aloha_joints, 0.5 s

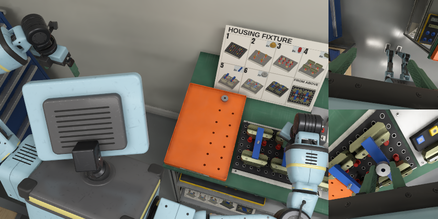R joints 118 75 -80 86 89 -100 -150, 483 -543 117, 0 0 -100, -34 -94 0, 28. L joints 7 134 51 99 135 -100 41, 414 293 361, 0 0 -100, 0 -100 0, 110. Torso joints 386. Base. Camera -37 -343 1294, 40 22 -89, 35 -93 -8
[0.128, 2.345, 0.888, 1.731, 2.348, -1.753, 0.723, 1.00, 2.065, 1.316, -1.391, 1.494, 1.556, -1.749, -2.618, 0.26, 0.386, 0.000, 0.000, 0.000]

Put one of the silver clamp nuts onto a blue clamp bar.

[0.128, 2.345, 0.888, 1.731, 2.348, -1.753, 0.723, 1.00, 2.045, 1.322, -1.395, 1.500, 1.554, -1.725, -2.617, 0.00, 0.386, 0.000, 0.000, 0.000]
